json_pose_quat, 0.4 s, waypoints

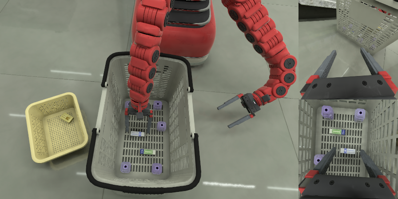R 684 -142 76, 39 0 -92, 0 -100 0, 80. L 610 235 121, 44 -81 -37, -73 -57 37, 80. Camera 966 -121 844, -49 2 -87, -6 100 6
{"right": {"position": [0.684, -0.142, 0.076], "rotation": [0.000, -0.980, 0.001, -0.200], "gripper": 0.080}, "left": {"position": [0.610, 0.235, 0.121], "rotation": [0.378, 0.784, -0.270, 0.413], "gripper": 0.080}}

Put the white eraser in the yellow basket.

{"right": {"position": [0.684, -0.143, 0.024], "rotation": [-0.004, -0.980, -0.001, -0.201]}, "left": {"position": [0.610, 0.235, 0.120]}}
